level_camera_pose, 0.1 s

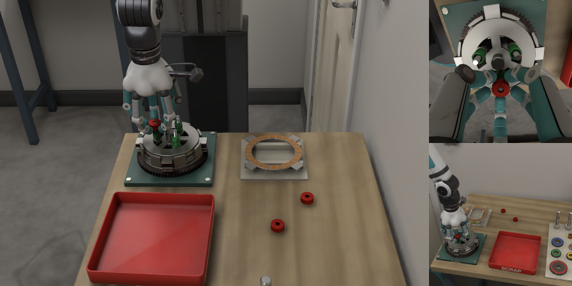R -154 610 907, 0 100 0, -90 0 -43, 30, tips 0 -23 146, 23 -8 147, 14 19 147, -14 19 147, -22 -7 146. Base. Camera 1562, -3 59 80, 100 5 0
R461653477500600500410500457030t500500500i500500500m500500500r500500500l500500500 B500500500

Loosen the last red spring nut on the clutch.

R461653477500600500400500500030
